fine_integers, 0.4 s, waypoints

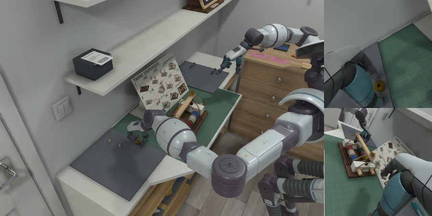R 624 -2 213, 7 16 -98, 41 89 18, 85, tips 21 -14 152, 22 129 153, 9 54 93. L 704 666 29, 0 0 -100, -92 -39 -1, 26, tips 21 -26 153, 22 -90 155, 9 -55 93. Base. Camera -92 1229 1034, 57 -53 -63, -69 -73 -1
62428,-218,21346,6640,30231,2693,8543,2129,-1393,15173,2207,12943,15287,859,5436,9343,70375,66574,2893,-26110,17366,-14,2621,2114,-2591,15320,2208,-9044,15525,851,-5461,9288,0,0,0

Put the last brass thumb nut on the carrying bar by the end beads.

62433,-144,21391,6704,30211,2616,8501,2119,-1405,15212,2208,12966,15281,862,5434,9330,70332,66587,2738,-26135,17387,40,0,2117,-3878,15320,2311,-7754,15491,848,-5470,9307,0,15,1
